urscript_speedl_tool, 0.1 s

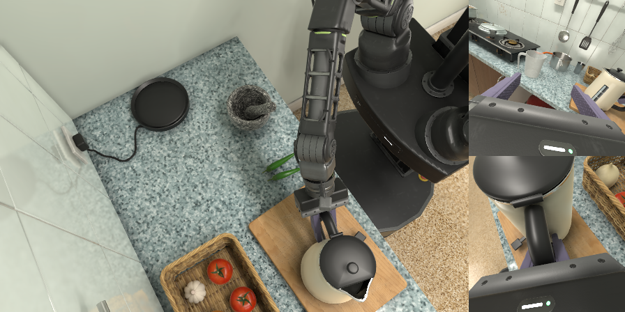R 178 978 173, 17 82 -55, -96 0 -29, 24. L 632 857 85, -57 29 -76, -81 -7 58, 110. Camera 1096, -4 93 36, 100 4 0

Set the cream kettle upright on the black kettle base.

speedl(in_tool([0.012, 0.002, -0.014, 0.00, 0.00, 0.00]), a=5) # right
rq_move(255) # right
speedl(in_tool([0.000, 0.000, 0.000, 0.00, 0.00, 0.00]), a=5) # left
rq_move(0) # left
